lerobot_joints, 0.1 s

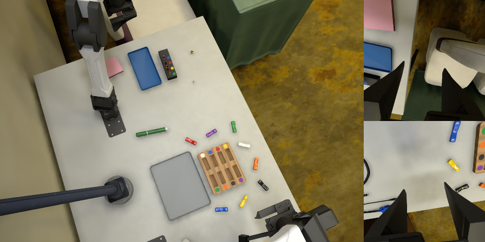R joints 0 25 74 81 89 1, 397 -296 117, -2 1 -100, 2 100 1, 75. L joints -60 24 81 79 89 -61, 197 614 99, -2 -6 -100, 0 100 -6, 75. Camera 198 -125 1061, 10 26 -96, 93 -38 0
{"right_j1.pos": 0.3, "right_j2.pos": 25.5, "right_j3.pos": 74.4, "right_j4.pos": 81.3, "right_j5.pos": 89.4, "right_j6.pos": 1.2, "right_grip.pos": 100, "left_j1.pos": -60.4, "left_j2.pos": 23.6, "left_j3.pos": 81.3, "left_j4.pos": 78.8, "left_j5.pos": 89.2, "left_j6.pos": -60.7, "left_grip.pos": 100}

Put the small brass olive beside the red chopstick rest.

{"right_j1.pos": 0.3, "right_j2.pos": 25.5, "right_j3.pos": 74.4, "right_j4.pos": 81.3, "right_j5.pos": 89.4, "right_j6.pos": 1.2, "right_grip.pos": 100, "left_j1.pos": -59.7, "left_j2.pos": 23.2, "left_j3.pos": 82.3, "left_j4.pos": 78.3, "left_j5.pos": 89.2, "left_j6.pos": -58.9, "left_grip.pos": 92}
